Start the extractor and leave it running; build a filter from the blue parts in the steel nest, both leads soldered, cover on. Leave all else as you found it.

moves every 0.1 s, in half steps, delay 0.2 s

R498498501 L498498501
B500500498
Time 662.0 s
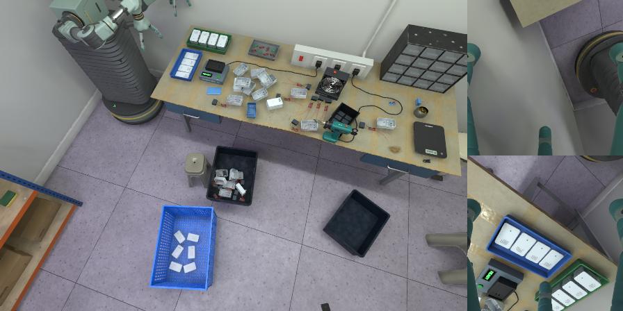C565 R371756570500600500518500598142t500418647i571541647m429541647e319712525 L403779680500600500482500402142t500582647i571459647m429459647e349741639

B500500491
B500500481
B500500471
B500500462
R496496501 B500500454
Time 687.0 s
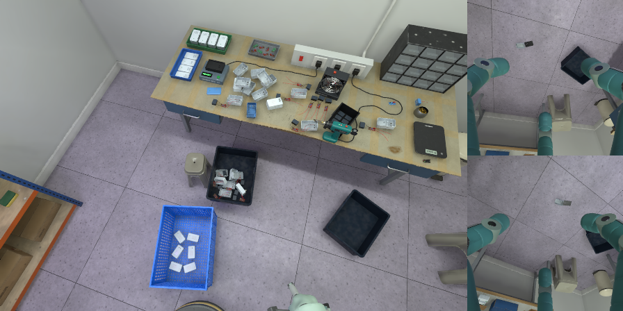C565 R564717090514599501525496597087t500448647i545526647m455526647e524681031 L556715223514599501455506589088t500552647i545474647m455474647e529687162

B515497530
B519496539
B524495548
B528494556
B532494563
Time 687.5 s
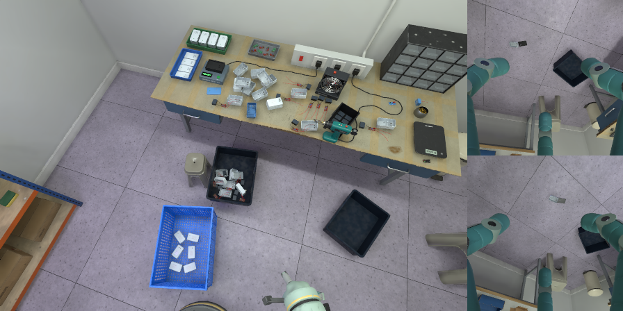C565 R576717105514599503513496599088t500448647i545526647m455526647e544681041 L552715235514599502445506583088t500552647i545474647m455474647e532687172

B535494569
B537494574
B539493579
B541493582
B542493584
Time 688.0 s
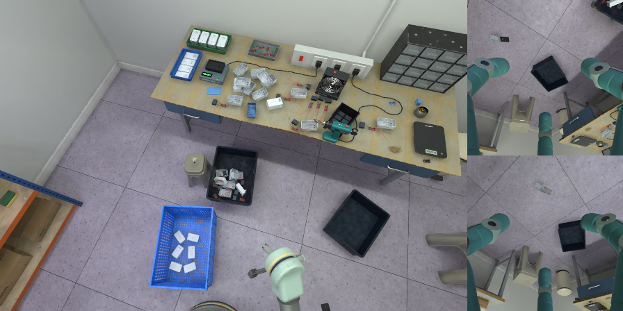C565 R595717139513599506488496599088t500448647i545526647m455526647e580681070 L539714259513599506426506567088t500552647i545474647m455474647e536687194

B543493585
B543493585
B542493584
B540493581
B538493577
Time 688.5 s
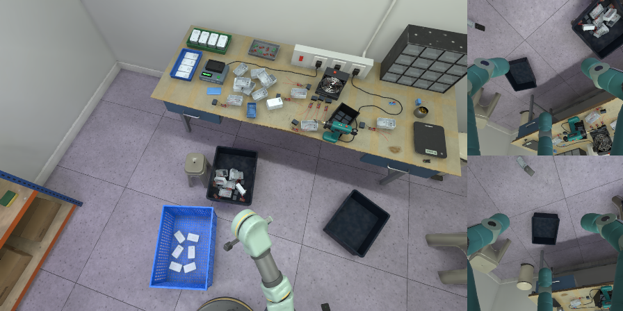C565 R605717181511599509461496592088t500448647i545526647m455526647e607681105 L519714281511599509410506544088t500552647i545474647m455474647e534687215

B536494572
B533494566
B530495559
B526495552
B522496544
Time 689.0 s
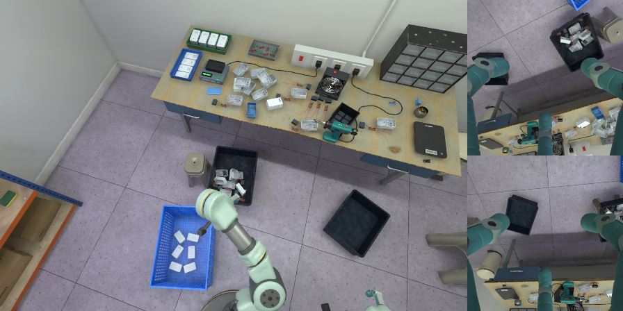C565 R603717225508599512437496577088t500448647i545526647m455526647e627681158 L492714298508599512402506517088t500552647i545474647m455474647e524687240

B517496535
B512497525
B507498515
hold
hold
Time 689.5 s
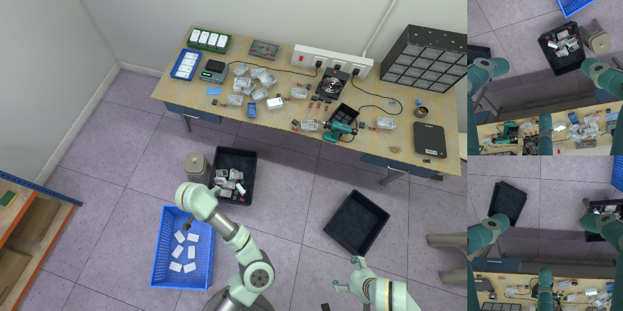C565 R599717243506599512428496570087t500448647i545526647m455526647e631681179 L480714302506599513400506506088t500552647i545474647m455474647e518687248

hold
hold
hold
hold
hold
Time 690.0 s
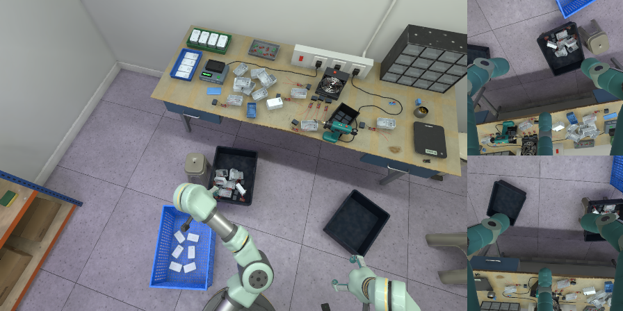C565 R598716243506599513428496569088t500448647i545526647m455526647e631681179 L480714301506599513400506506088t500552647i545474647m455474647e518687248

hold
hold
B501500500
B505499501
B510498501
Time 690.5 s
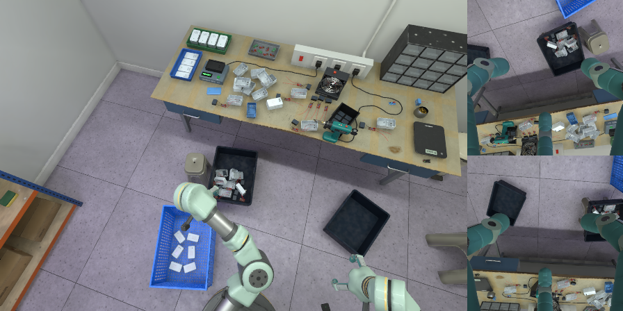C565 R598716243506599513428496569088t500448647i545526647m455526647e631681179 L480714302506599513400506506088t500552647i545474647m455474647e518687248

B515497502
B520497503
B525496504
B530495504
B534494505
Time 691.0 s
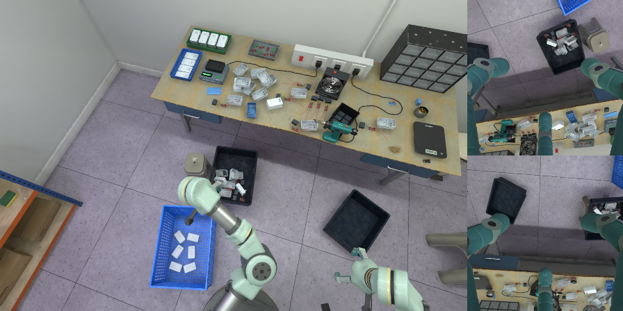C565 R603717251506599513428496569088t500448647i545526647m455526647e635681188 L484714308506599513400506505088t500552647i545474647m455474647e522687255

B538493506
B541492506
B544492506
B548492507
B551491507
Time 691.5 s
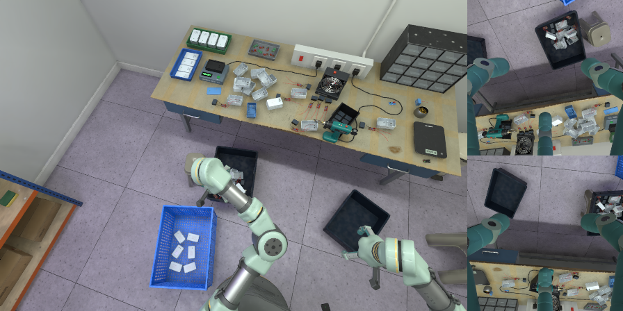C565 R613717269506599513426496567088t500448647i545526647m455526647e647681206 L492714324506599513400506503088t500552647i545474647m455474647e532687272

B553491508
B554490508
B555490508
B556490508
B557491508
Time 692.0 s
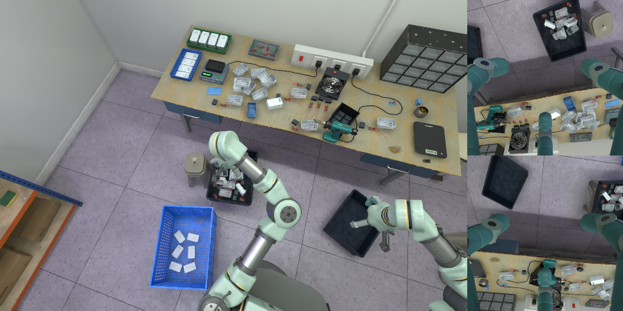C565 R624717292506599513425496565088t500448647i545526647m455526647e658681228 L503715344506599513400506500088t500552647i545474647m455474647e543687291

B557490508
B556490508
B555490508
B553491508
B551491508
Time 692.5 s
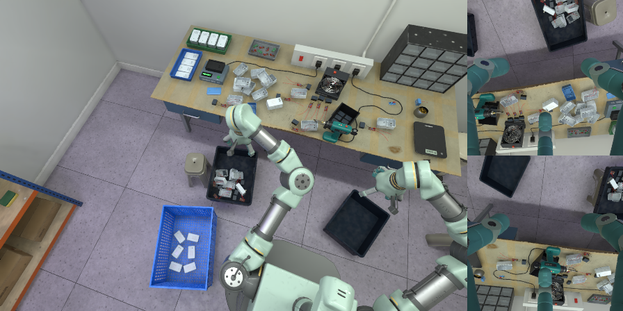C565 R639717323505599513422496563088t500448647i545526647m455526647e676681262 L515714371505599513400506497088t500552647i545474647m455474647e558687321

B549491507
B547492507
B543493506
B540493506
B536493505
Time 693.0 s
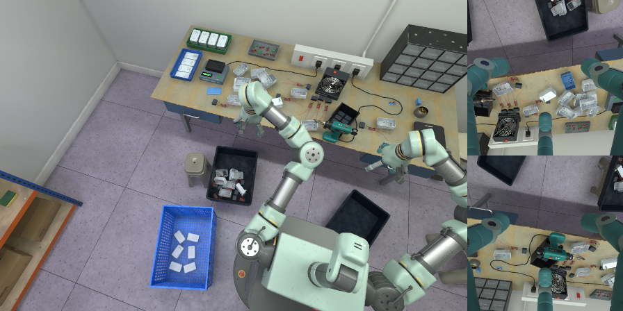C565 R649717347505599513421496561088t500448647i545526647m455526647e688681287 L525714392505599513400506494088t500552647i545474647m455474647e569687343

B532494505
B527495504
B522496503
B517497502
B512498502
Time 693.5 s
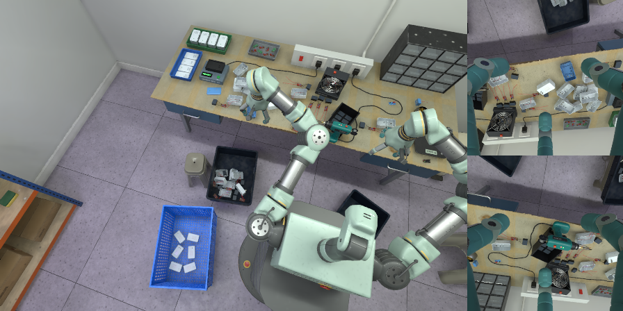C565 R656717362504599513420496560088t500448647i545526647m455526647e695681302 L530714405505599513400506493088t500552647i545474647m455474647e575687357

B507499501
L497498497
hold
hold
hold
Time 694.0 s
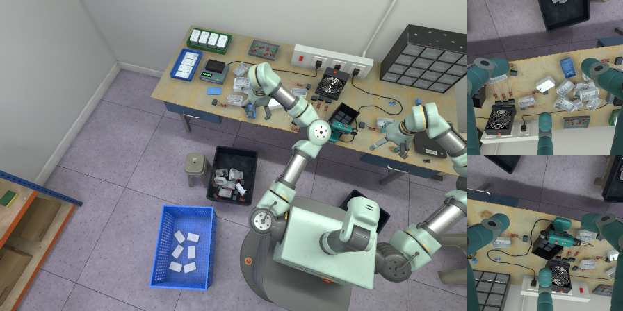C565 R657716365505599513420496559088t500448647i545526647m455526647e697681306 L531714408505599513400506493088t500552647i545474647m455474647e577687360

hold
hold
B503499505
B511498517
B522496533
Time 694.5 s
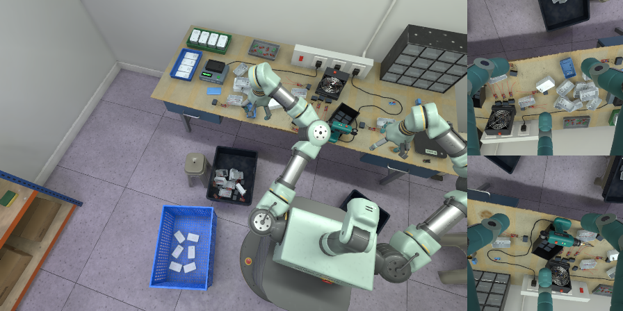C565 R656717366504599513420496559088t500448647i545526647m455526647e697681307 L531714408505599513400506492088t500552647i545474647m455474647e576687360

B532494547
B540493559
B546493567
B549493572
B548492572
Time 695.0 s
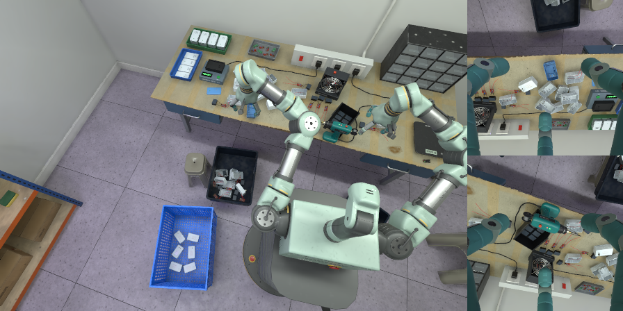C565 R647717389502599514412495547088t500448647i545526647m455526647e695681332 L516715413502599514403506477088t500552647i545474647m455474647e569687370

R494492489 B545493568
B541494561
B534495550
B524495537
B514497521
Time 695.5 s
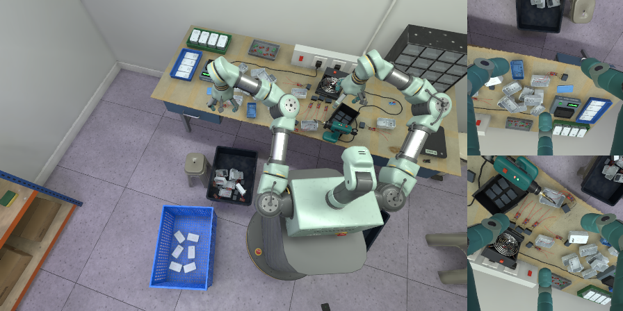C565 R621717426499599514403496522088t500448647i545526647m455526647e682681388 L489715416499599514412506453088t500552647i545474647m455474647e550687389

B506498510
B507494514
B515486529
B526479546
B534474558
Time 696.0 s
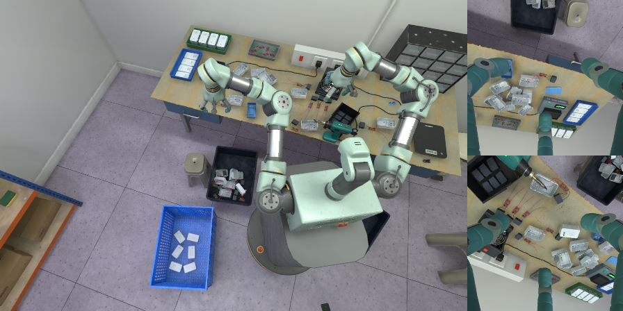C565 R614715432498599515401496515088t500448647i545526647m455526647e677681401 L483713411498599515416506447088t500552647i545474647m455474647e546687392

B539470567
B542468572
B542469572
B539471568
B533475560
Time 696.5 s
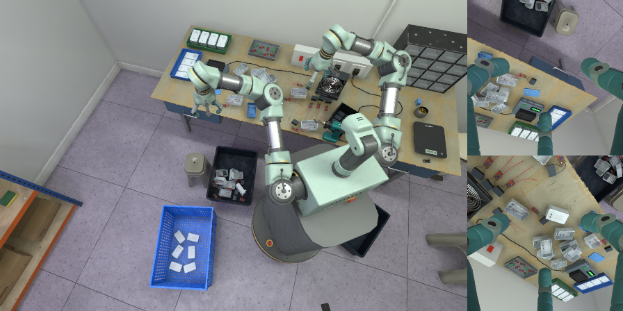C565 R594717460494599513400495491088t500448647i545526647m455526647e662681441 L471715409495599513430505428088t500552647i545474647m455474647e537687402

B526480548
B518486532
B509493515
hold
hold
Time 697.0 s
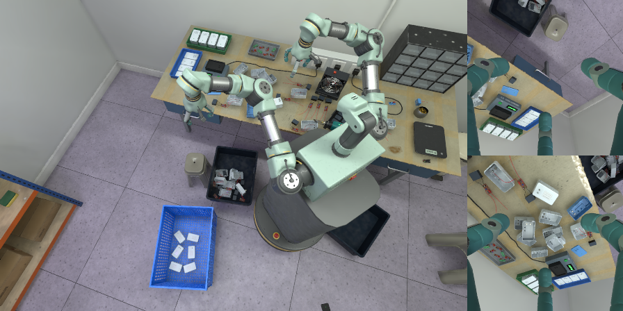C565 R577717472493599512403496476088t500448647i545526647m455526647e648680464 L464715403493599512442506419088t500552647i545474647m455474647e529687406

hold
hold
hold
hold
hold
